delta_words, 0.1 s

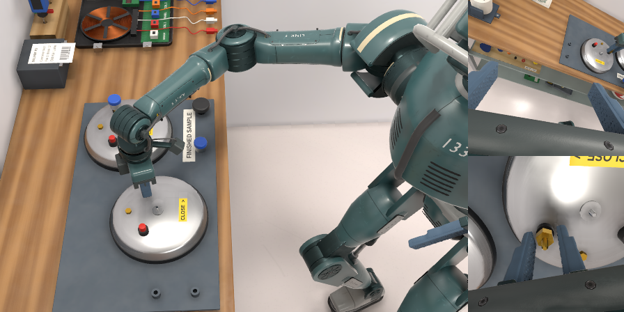R -197 1052 720, 1 100 0, 30 0 -95, 27. L 254 689 314, -74 67 3, -12 -17 98, 110. Base. Camera 1123, 0 80 61, 100 0 0

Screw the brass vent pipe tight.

R away 1 close 20 L right 0 B500500500
